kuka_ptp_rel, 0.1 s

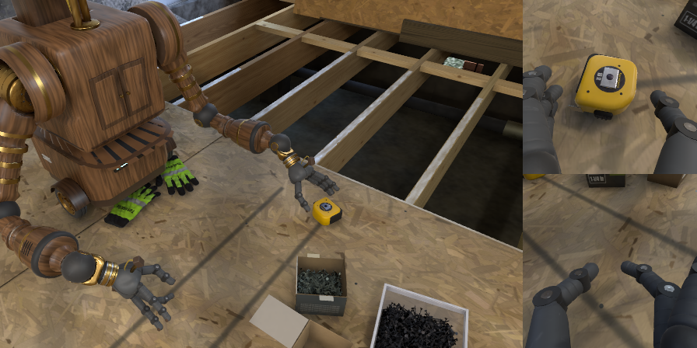R joints -5 31 102 72 -54 42, 555 -261 97, 59 59 -55, 69 -72 -4, 26, tips 0 -23 145, 23 100 131, 0 21 147, -23 100 131. L joints 7 17 87 33 -40 71, 674 317 58, 82 -16 -55, -20 -98 0, 107, tips 0 60 146, 23 -74 146, 0 -64 146, -23 -74 146. Torso joints 16. Camera 1150 -630 1015, -47 62 -63, 80 60 -1

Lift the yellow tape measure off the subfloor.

R: GRIP(26.3)
L: PTP_REL {A1 0.20, A2 0.98, A3 1.71, A4 0.61, A5 -2.63, A6 -3.71}
L: GRIP(116.6)
L: SET_index({index_x 0.0, index_y 2.4, index_z 0.0})
L: SET_ring({ring_x 0.0, ring_y 2.4, ring_z 0.0})
